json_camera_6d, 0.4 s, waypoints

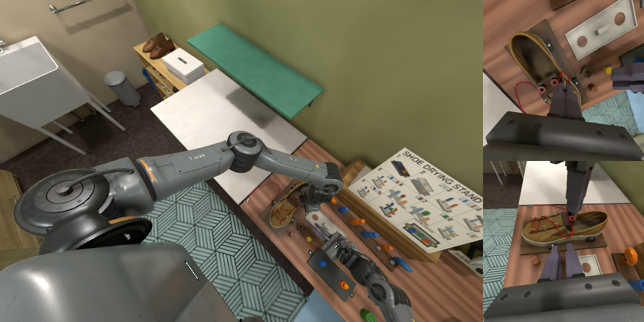R 332 300 719, -43 -38 82, 72 -69 6, 14. L 288 200 744, 8 45 89, 6 89 -45, 5. Base. Camera 922, 0 -41 -91
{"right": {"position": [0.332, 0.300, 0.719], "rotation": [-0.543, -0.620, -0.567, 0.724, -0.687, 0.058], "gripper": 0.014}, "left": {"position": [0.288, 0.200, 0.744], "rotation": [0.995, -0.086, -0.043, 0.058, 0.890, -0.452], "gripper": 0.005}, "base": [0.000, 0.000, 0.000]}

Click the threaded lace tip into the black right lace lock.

{"right": {"position": [0.327, 0.301, 0.723], "rotation": [-0.543, -0.618, -0.569, 0.709, -0.700, 0.084], "gripper": 0.014}, "left": {"position": [0.276, 0.193, 0.763], "rotation": [0.993, -0.108, 0.049, 0.118, 0.904, -0.410], "gripper": 0.000}, "base": [0.000, 0.000, 0.000]}
